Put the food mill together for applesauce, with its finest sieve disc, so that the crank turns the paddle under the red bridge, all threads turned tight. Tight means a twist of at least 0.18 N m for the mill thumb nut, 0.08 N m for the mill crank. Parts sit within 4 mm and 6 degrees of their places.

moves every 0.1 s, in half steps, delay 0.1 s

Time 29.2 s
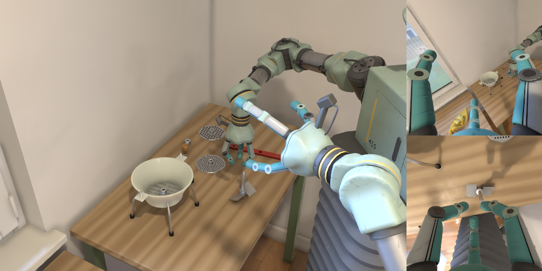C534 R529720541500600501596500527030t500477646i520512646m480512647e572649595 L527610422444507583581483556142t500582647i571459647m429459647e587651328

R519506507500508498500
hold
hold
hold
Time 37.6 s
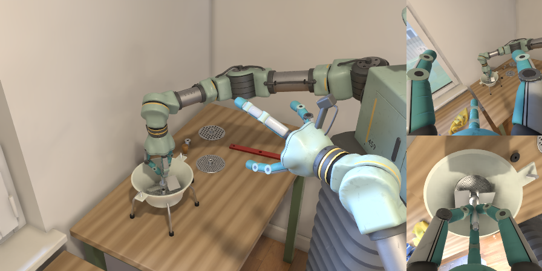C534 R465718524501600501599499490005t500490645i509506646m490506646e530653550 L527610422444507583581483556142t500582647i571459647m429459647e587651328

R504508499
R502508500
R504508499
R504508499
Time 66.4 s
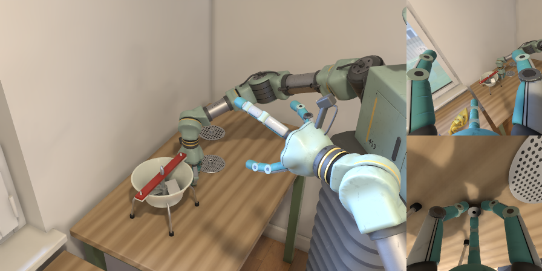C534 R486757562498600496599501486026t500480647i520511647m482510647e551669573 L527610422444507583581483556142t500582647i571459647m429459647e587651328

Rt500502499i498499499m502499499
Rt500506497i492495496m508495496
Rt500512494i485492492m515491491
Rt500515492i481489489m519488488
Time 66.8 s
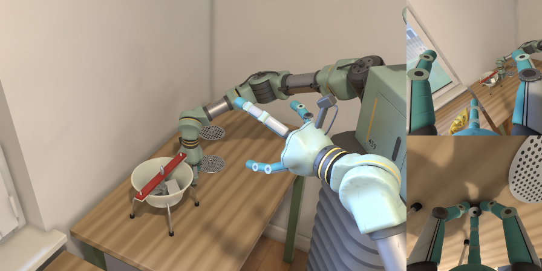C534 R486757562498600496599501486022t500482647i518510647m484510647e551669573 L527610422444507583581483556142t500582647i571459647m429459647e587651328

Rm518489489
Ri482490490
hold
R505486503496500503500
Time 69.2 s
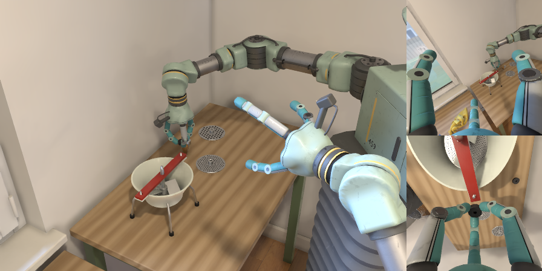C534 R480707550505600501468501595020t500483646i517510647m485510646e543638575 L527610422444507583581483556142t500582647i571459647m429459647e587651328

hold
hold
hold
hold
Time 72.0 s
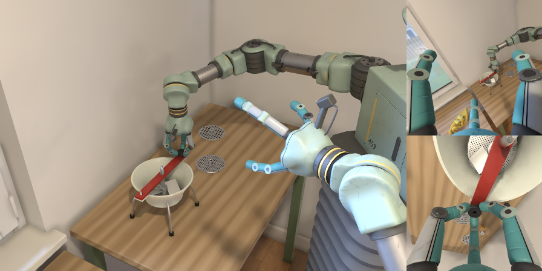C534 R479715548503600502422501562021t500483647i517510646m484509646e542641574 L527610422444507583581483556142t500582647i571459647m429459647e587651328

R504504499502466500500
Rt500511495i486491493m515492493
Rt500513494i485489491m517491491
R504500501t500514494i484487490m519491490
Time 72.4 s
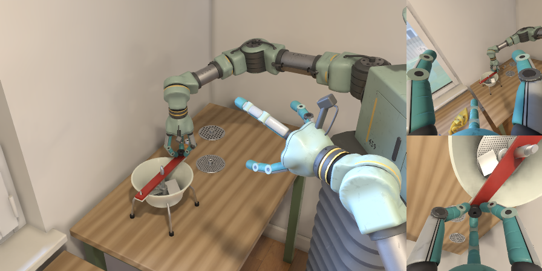C534 R479716548502600503412500547021t500483646i516511646m483509646e542641573 L527610422444507583581483556142t500582647i571459647m429459647e587651328

hold
Rm520491490
R504500501500520500500t500516491i480484487m523489486
R504500501500560500500t500517491i480484486m524488486
R502500502500600500500i479484486
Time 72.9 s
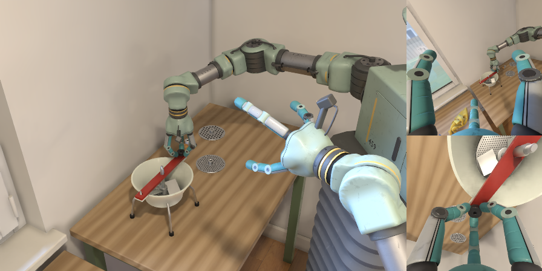C534 R479716548502600503414500551020t500484646i516510646m484509646e542641573 L527610422444507583581483556142t500582647i571459647m429459647e587651328

R502500500500624500500
R502500500500634500500i477488486
R502500498500636500500
R502500500500636500500i476489486m520485487
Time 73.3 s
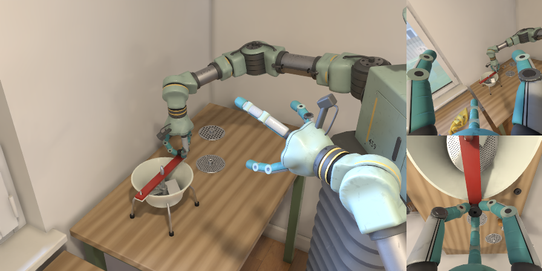C534 R480716548504600501467500594020t500483646i518508646m486511646e542643573 L527610422444507583581483556142t500582647i571459647m429459647e587651328

R502500500500636500500
R502500500500636500500
R502500502500636500500e508530501
R502500502500636500500
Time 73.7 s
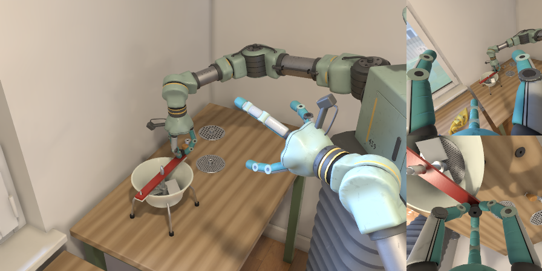C534 R479716548504600498544500590020t500483646i518508646m486510646e543645574 L527610422444507583581483556142t500582647i571459647m429459647e587651328

R502500502500636500500i475489486m520485487
R502500502500638500500
R502500502500638500500
R504500501500636500500
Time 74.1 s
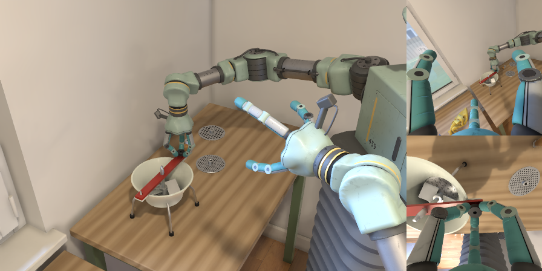C534 R479716548501600496595501532020t500483646i517509646m485510646e545650575 L527610422444507583581483556142t500582647i571459647m429459647e587651328

R504500501500636500500
R504500501500636500500
R504500501500636500500
R504500501500636500500
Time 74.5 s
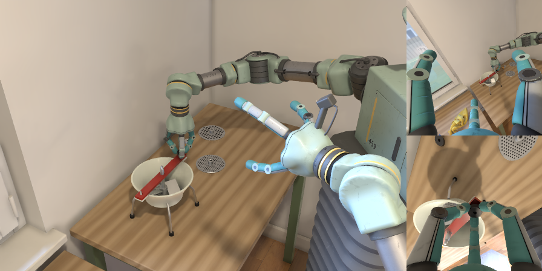C534 R479716548498600497589501455020t500483646i517509646m485509646e546653576 L527610422444507583581483556142t500582647i571459647m429459647e587651328

R504500501500636500500
R504500501500636500500
R504500501500636500500
R504500499500636500500
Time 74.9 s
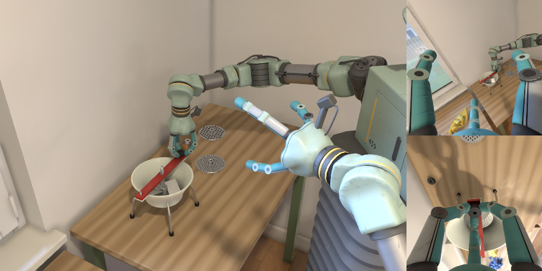C534 R479716548496600499530501405020t500483646i516510646m484509646e547656575 L527610422444507583581483556142t500582647i571459647m429459647e587651328

R504500499500634500500e492510487
R504500499500634500500e490500489
R504500499500634500500e488494490
R504500499500636500500
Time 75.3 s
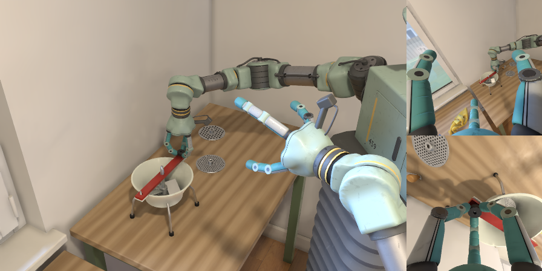C534 R479716548497600503454501411020t500483646i516510646m484509646e547658574 L527610422444507583581483556142t500582647i571459647m429459647e587651328

R504500499500636500500
R504500499500616500500
R504500499500574500500
hold
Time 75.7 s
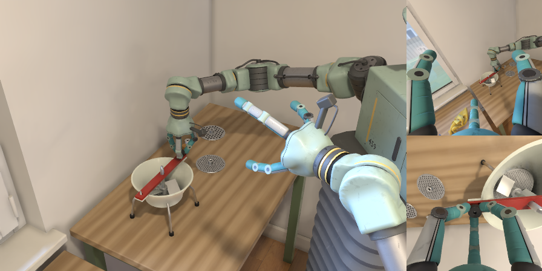C534 R479716548499600504406501466020t500483646i516510646m484509646e546659573 L527610422444507583581483556142t500582647i571459647m429459647e587651328

hold
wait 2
R504500501500498500500t500510495i487493493m513492493
R504500499500494500500t500501500i499499500m501499500
R504500501500490500500t500499500i501501500m499500500
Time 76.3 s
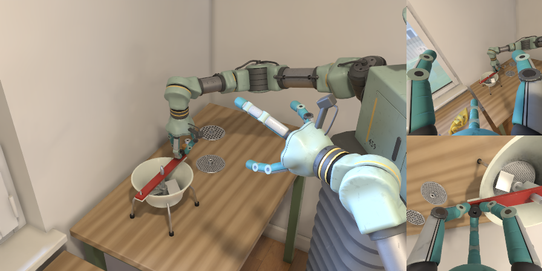C534 R479716548499600504403501474020t500483646i517510646m484509646e546659572 L527610422444507583581483556142t500582647i571459647m429459647e587651328

R504500499500478500500t500497500i502501500m498501500
R502500502500444500500t500496500i503501500m497501500
R502498500500408500500t500494500i504502500m495503500
R500496502500382500500t500495500i505502500
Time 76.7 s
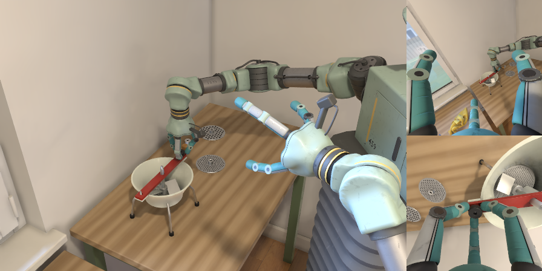C534 R480717548499600504408501462026t500480646i519512646m481511647e546659573 L527610422444507583581483556142t500582647i571459647m429459647e587651328

R502496500500370500500i505502500
R502496500500368500500i502501500m499500500
R502496500500368500500i499499500
R500496500500368500500i498499500
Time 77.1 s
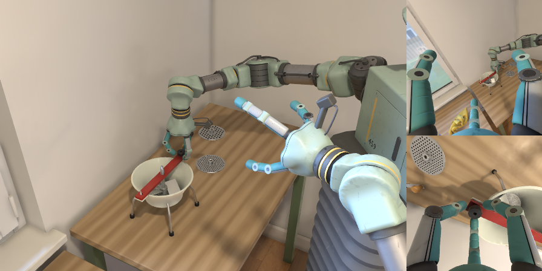C534 R479717548497600502456501410036t500475646i524514646m478513647e547656575 L527610422444507583581483556142t500582647i571459647m429459647e587651328

R502498500500368500500
R502498500500366500500
R502496500500366500500
R502496500500366500500
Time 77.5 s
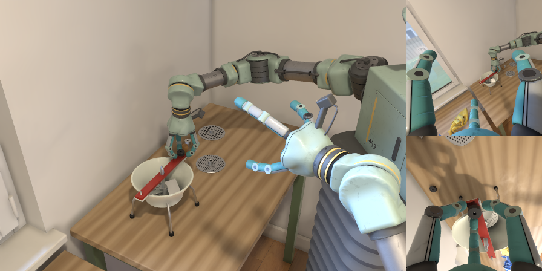C534 R479717548496600499532501405035t500475646i522513646m477513647e547652576 L527610422444507583581483556142t500582647i571459647m429459647e587651328

R502496498500368500500
R502498498500368500500
R502496498500368500500
R502496500500368500500
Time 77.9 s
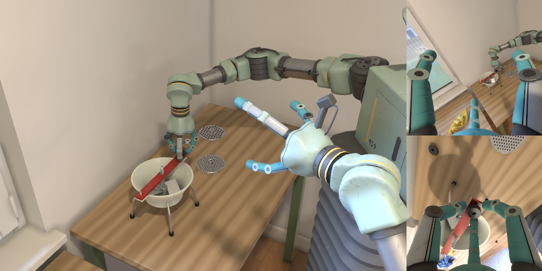C534 R479717548498600497590500456035t500475646i522513646m477513647e546649576 L527610422444507583581483556142t500582647i571459647m429459647e587651328

R502496498500368500500
R504498497500366500500
R504498497500366500500
R504496499500366500500
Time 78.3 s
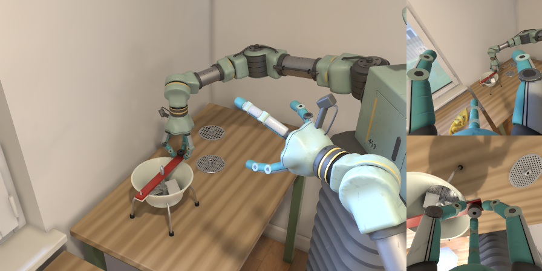C534 R479717548501600496595500532035t500475646i522513646m477513647e544646575 L527610422444507583581483556142t500582647i571459647m429459647e587651328

R504496499498368500500
R504496499498368500500
R504498499500368500500
R504496499500366500500
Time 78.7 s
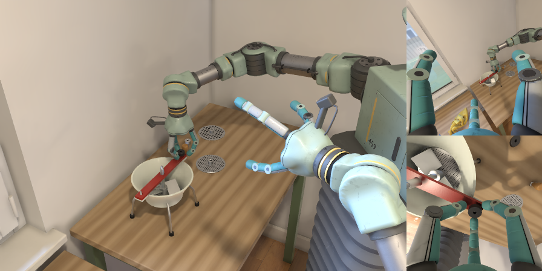C534 R479717548504600497545501589035t500475646i522513646m477513647e543643574 L527610422444507583581483556142t500582647i571459647m429459647e587651328

R504496499500366500500
R504496499500366500500
R504498499500368500500
R504498499500368500500
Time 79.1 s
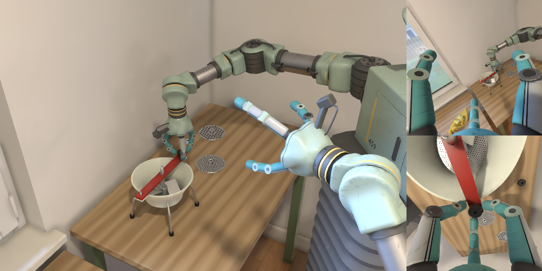C534 R480716548504600501468501595035t500475646i522513646m477513647e542641573 L527610422444507583581483556142t500582647i571459647m429459647e587651328

R504496499500374500500
R504496499500410500500
R502496502
R502498502500484500500
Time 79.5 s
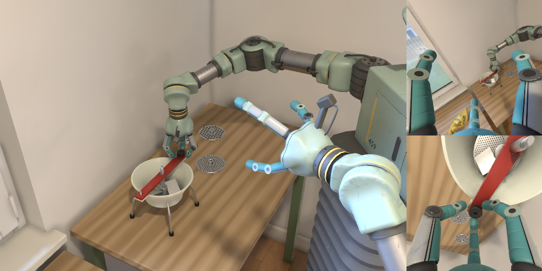C534 R480716548503600503414501550035t500475646i522513646m477513647e541638573 L527610422444507583581483556142t500582647i571459647m429459647e587651328

hold
hold
hold
R502494500496504503500t500505500i496498500m505497499
R500492500495504505500
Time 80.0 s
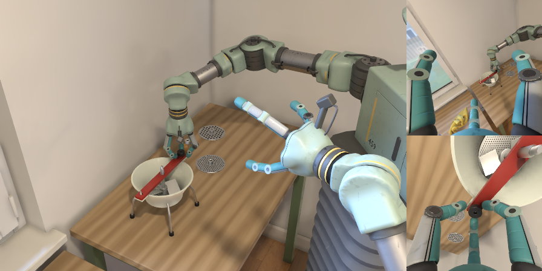C534 R480717548502600503410501544035t500475646i522513646m477513647e541638573 L527610422444507583581483556142t500582647i571459647m429459647e587651328

R500492500495506505500t500505500i496498500m505498500
R502494500496506503500t500505500i496498500m504498500
R504496499498508502500t500501500i496498500m504498500
R502496500498516502500t500501499i499499499m502499499
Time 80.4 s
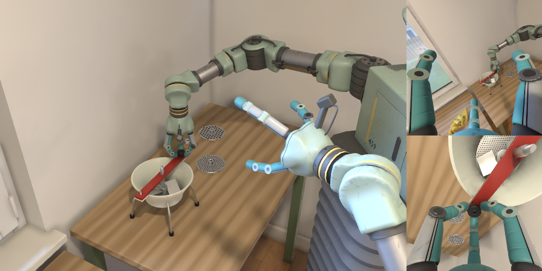C534 R479716548500600501412500547025t500480647i518511647m482510647e542638574 L527610422444507583581483556142t500582647i571459647m429459647e587651328

R502496500500550500500t500508496i490494495m510494495
R502496500500590500500t500515493i482490490m517490490
R502496498500618500500t500519491i477488486m522487486
R502496498500630500500m521487487
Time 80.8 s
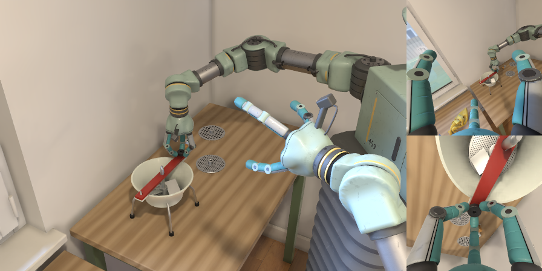C534 R479716548500600500426500567022t500481646i517509646m484509646e543639574 L527610422444507583581483556142t500582647i571459647m429459647e587651328

R502496500500632500500
R502496500500632500500m520486487
R502496500500632502500
R502496500500632502500
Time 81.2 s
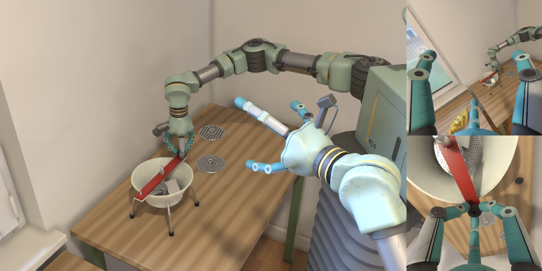C534 R479716548501600500493500600020t500482646i517509646m485510646e543641574 L527610422444507583581483556142t500582647i571459647m429459647e587651328

R502496500500634500500
R502496500500634500500
R502496502500634500500
R502496502502632500500
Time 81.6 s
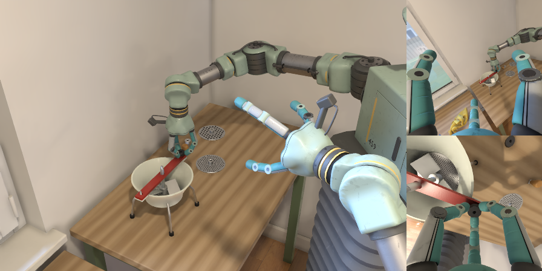C534 R479716548500600500566500576020t500482646i517509646m485510646e544643575 L527610422444507583581483556142t500582647i571459647m429459647e587651328

R502496502500632500500
R504496501500632500500i478490487m519485487
R504496501500632500500
R504496501500632500500
